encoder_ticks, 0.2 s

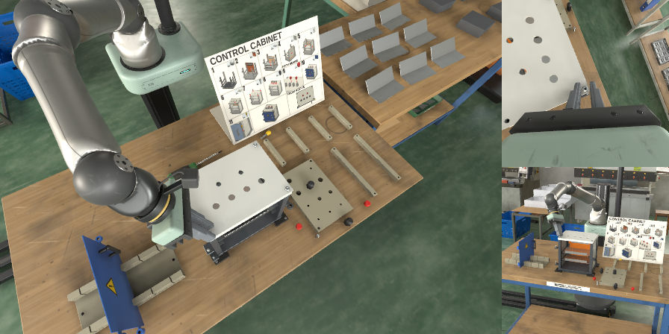R joints 34 60 50 52 -16 58 -83, 787 -84 243, 39 40 -83, 91 -29 29, 16. Torso joints 592. Base. Camera 935 -81 750, -40 26 -88, 52 86 2
2438,2732,2615,2644,1866,2712,1107,16,592,0,0,2048

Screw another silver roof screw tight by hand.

2411,2731,2586,2613,1865,2743,1169,24,592,0,0,2048
